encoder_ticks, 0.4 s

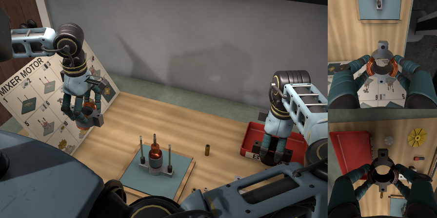R joints 103 58 -112 79 -83 75 23, 554 -388 140, 9 0 -100, -99 6 -9, 50, tips 20 -32 130, 19 35 131, -19 32 131, -19 -29 131. L joints 101 41 -94 105 -82 90 -119, 455 129 205, 0 0 -100, -100 6 0, 47, tips 19 31 130, 19 -33 131, -19 -33 131, -19 32 131. Torso joints 754. Base. Camera -116 -324 780, 72 27 -64, 34 -94 -1
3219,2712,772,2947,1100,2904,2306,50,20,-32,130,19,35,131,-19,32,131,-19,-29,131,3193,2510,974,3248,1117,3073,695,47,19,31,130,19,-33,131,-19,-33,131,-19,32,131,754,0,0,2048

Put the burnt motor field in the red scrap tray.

3192,2656,785,2855,1110,2878,2271,35,19,1,117,21,-16,105,-17,-16,106,-17,17,106,3218,2494,997,3231,1146,3105,698,33,18,-1,119,20,17,105,-18,17,104,-18,-17,105,754,0,0,2048
